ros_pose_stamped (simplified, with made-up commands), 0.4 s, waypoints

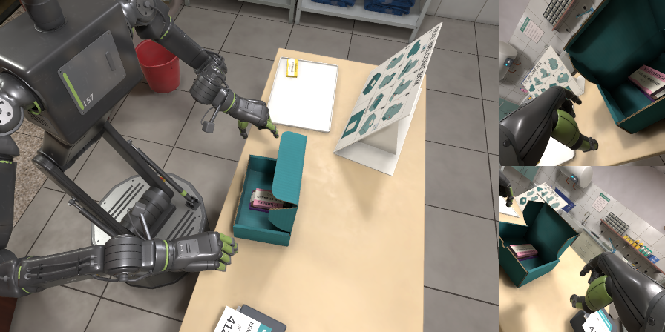R 554 -174 973, 32 28 -91, 66 62 42, 27, tips 15 18 124, 15 76 125, 6 44 75, -10 40 66, -21 39 59. L 443 203 917, 17 19 -97, -91 -34 -23, 54, tips 15 1 125, 15 -92 126, 6 -44 74, -10 -40 66, -22 -39 60. Base. Camera 748 -392 1759, -28 48 -83, 86 50 0
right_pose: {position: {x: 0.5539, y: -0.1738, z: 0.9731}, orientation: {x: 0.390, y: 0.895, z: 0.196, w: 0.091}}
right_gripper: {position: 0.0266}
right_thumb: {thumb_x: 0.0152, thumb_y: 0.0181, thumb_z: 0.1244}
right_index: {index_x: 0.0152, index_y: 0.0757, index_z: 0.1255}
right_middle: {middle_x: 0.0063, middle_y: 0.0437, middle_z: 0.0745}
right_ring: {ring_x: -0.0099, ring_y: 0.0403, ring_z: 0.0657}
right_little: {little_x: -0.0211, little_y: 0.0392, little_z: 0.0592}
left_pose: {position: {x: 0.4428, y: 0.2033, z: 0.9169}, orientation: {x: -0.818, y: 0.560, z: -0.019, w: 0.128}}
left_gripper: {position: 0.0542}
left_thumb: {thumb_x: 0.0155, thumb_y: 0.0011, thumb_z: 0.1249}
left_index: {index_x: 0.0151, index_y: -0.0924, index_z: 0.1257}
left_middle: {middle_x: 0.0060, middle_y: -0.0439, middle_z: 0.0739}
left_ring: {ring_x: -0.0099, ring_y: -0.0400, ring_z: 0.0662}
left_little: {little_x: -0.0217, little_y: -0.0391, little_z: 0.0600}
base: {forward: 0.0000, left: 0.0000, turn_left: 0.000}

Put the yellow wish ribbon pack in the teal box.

right_pose: {position: {x: 0.5539, y: -0.1732, z: 0.9736}, orientation: {x: 0.391, y: 0.895, z: 0.195, w: 0.091}}
right_gripper: {position: 0.0264}
right_thumb: {thumb_x: 0.0152, thumb_y: 0.0183, thumb_z: 0.1244}
right_index: {index_x: 0.0152, index_y: 0.0758, index_z: 0.1254}
right_middle: {middle_x: 0.0063, middle_y: 0.0437, middle_z: 0.0746}
right_ring: {ring_x: -0.0100, ring_y: 0.0403, ring_z: 0.0656}
right_little: {little_x: -0.0217, little_y: 0.0391, little_z: 0.0591}
left_pose: {position: {x: 0.4098, y: 0.3362, z: 0.9103}, orientation: {x: -0.829, y: 0.552, z: -0.014, w: 0.091}}
left_gripper: {position: 0.0370}
left_thumb: {thumb_x: 0.0155, thumb_y: -0.0117, thumb_z: 0.1246}
left_index: {index_x: 0.0152, index_y: -0.0804, index_z: 0.1253}
left_middle: {middle_x: 0.0060, middle_y: -0.0440, middle_z: 0.0734}
left_ring: {ring_x: -0.0099, ring_y: -0.0400, ring_z: 0.0663}
left_little: {little_x: -0.0215, little_y: -0.0391, little_z: 0.0600}
base: {forward: -0.0001, left: -0.0001, turn_left: 0.000}
